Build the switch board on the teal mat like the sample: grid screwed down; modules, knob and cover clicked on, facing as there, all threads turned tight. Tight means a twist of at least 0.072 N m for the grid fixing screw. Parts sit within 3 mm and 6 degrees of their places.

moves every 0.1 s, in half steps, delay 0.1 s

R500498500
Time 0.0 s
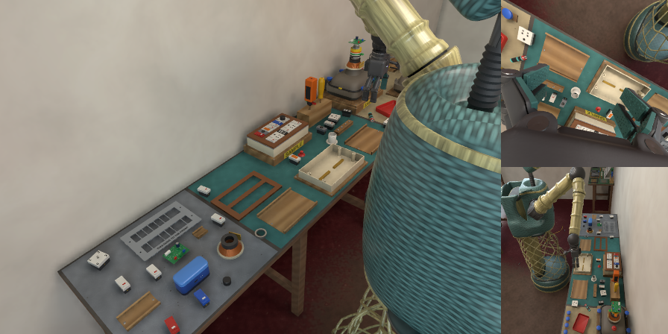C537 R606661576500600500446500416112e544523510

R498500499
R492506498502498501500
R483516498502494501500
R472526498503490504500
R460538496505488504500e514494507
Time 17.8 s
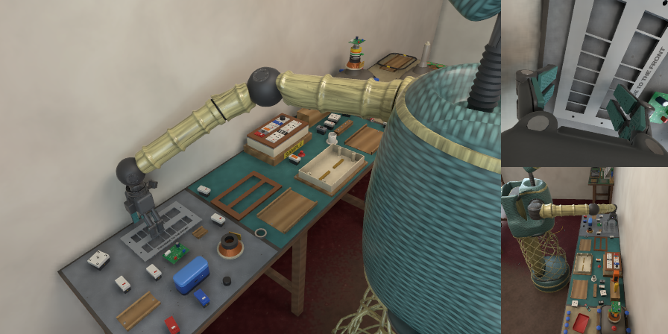C537 R396720473500600500573500432094e501614505

hold
hold
R502500501
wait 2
R500500500
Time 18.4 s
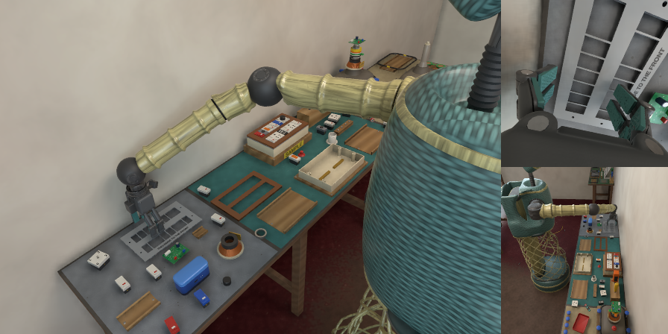C537 R396720474500600500573500432094e501614505

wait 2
R500510500
R500520500
R500522500
R500518500
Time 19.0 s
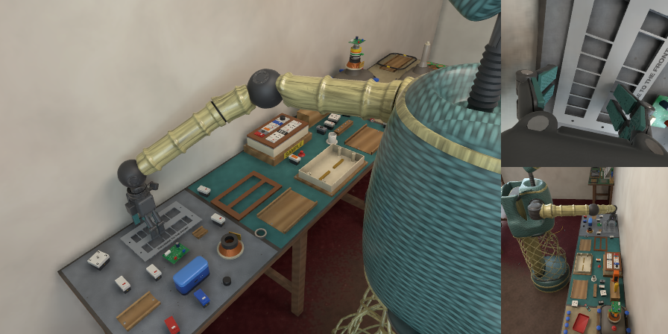C537 R396723474500600500573500432094e501615504

hold
hold
R500506500
R500504500500500500485
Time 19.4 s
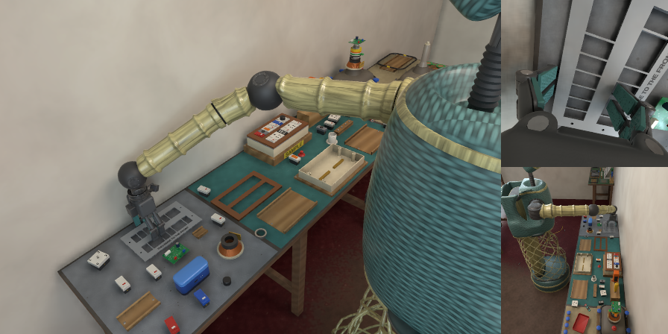C537 R396724474500600500573499432095e501617504

hold
R499504502
hold
hold
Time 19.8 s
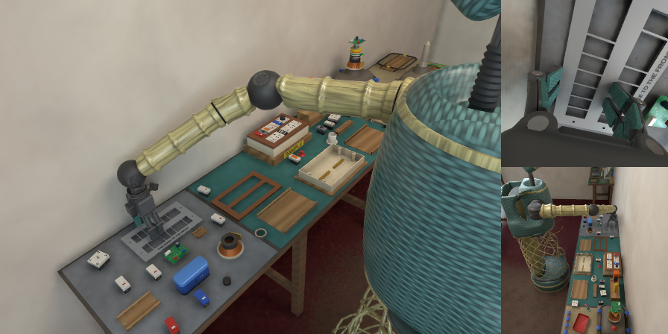C537 R396723474500600500573500432081e501616504

hold
R502504501
R502496501500500500514
R503496499
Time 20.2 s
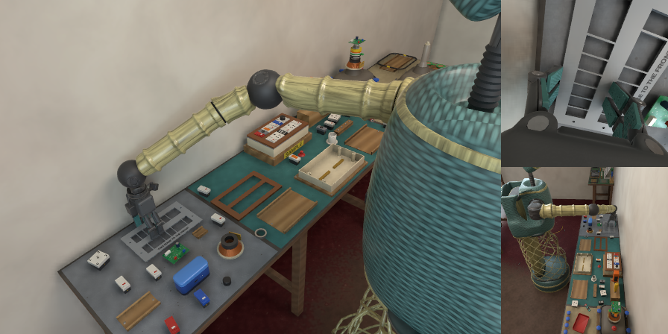C537 R396723474500600500573500432080e501616504

R503498499
R503500499
R503504499
hold
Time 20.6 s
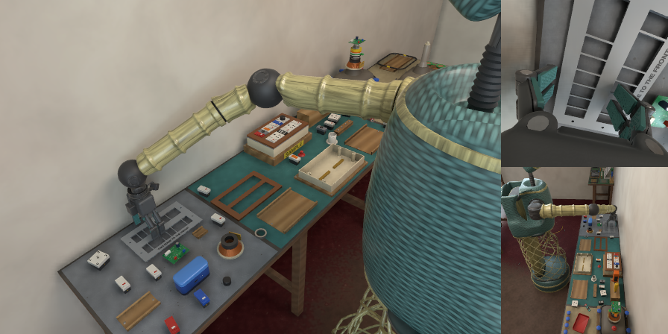C537 R396722474500600500573500432095e501615504

hold
hold
R500502500
R500506500
R501508498
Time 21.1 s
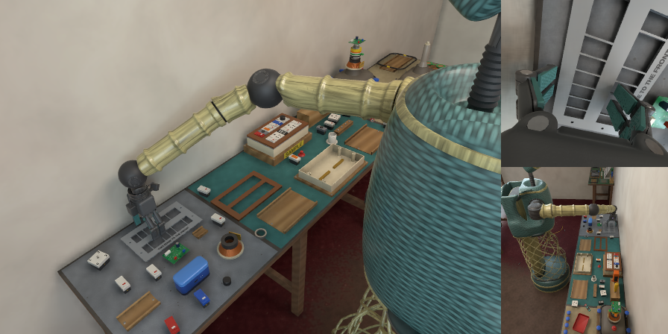C537 R397723474500600500573500432095e501615504

R499508497
hold
R500502500
R500500500500500500485
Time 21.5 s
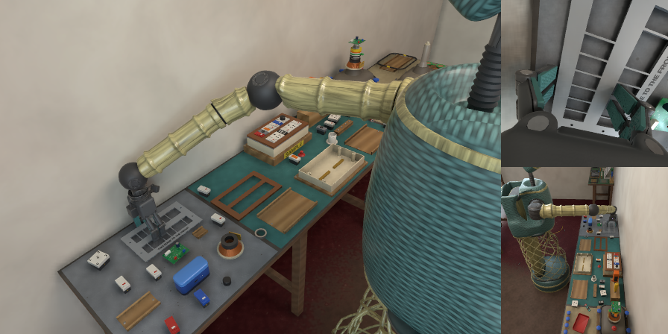C537 R396725473500600500573500432095e501616504

hold
hold
hold
hold
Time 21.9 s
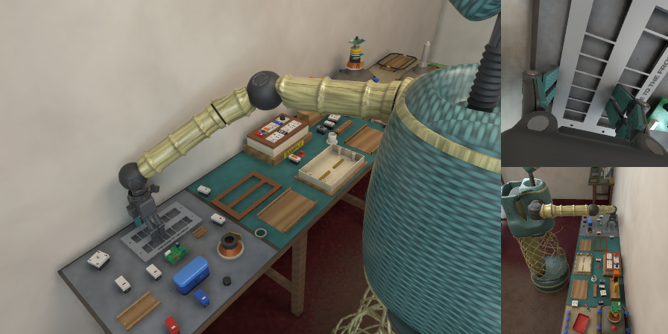C537 R396725473500600500573500432087e501616504

hold
R502472501502500501490e504488511
R502442501
R507412503
R519404507e521436535
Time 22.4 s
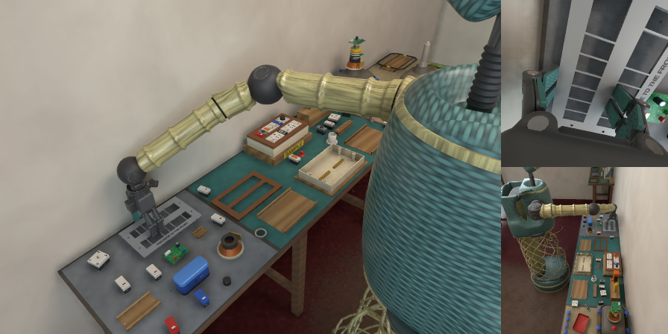C537 R397714474499600501573501432087e503609507

R549422524
R579454538
R595480546e565456581
R600494546e571468579
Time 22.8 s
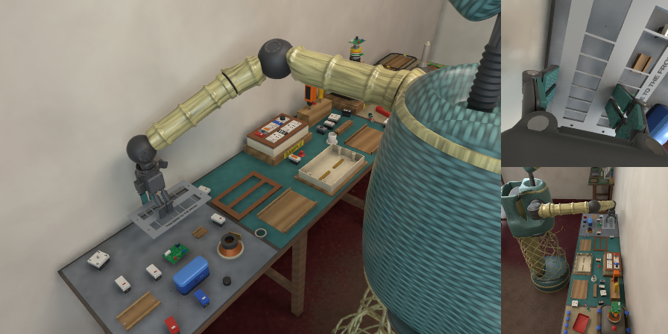C537 R409702479499600501573502432087e510598518

R602500547e572476575
R603500548e573474569
R603500548e577476566
R603500548e579482563
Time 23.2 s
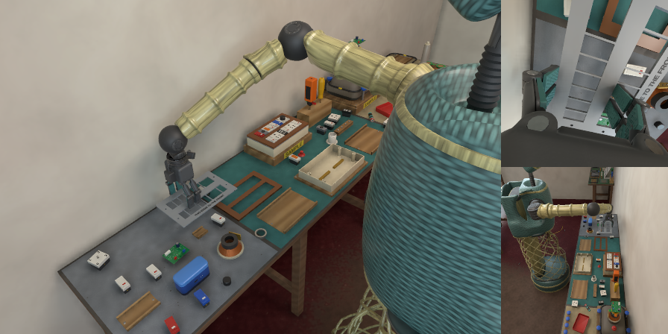C537 R431702489499600501573501432087e526591534

R602500547e582484560
R602500547
R602502547
R602500547e586486546
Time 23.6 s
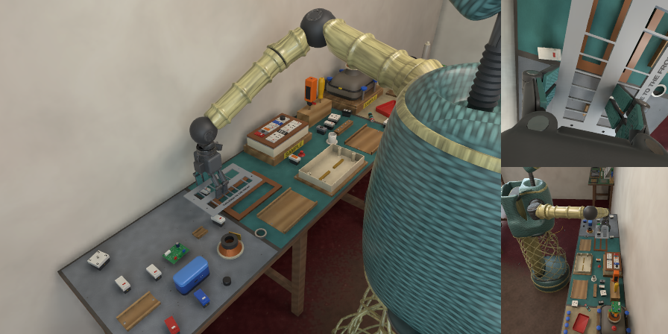C537 R453702499499600500573501432087e544587547

R602500547e595496548
R602500547e598498545
R602502547
R602502547
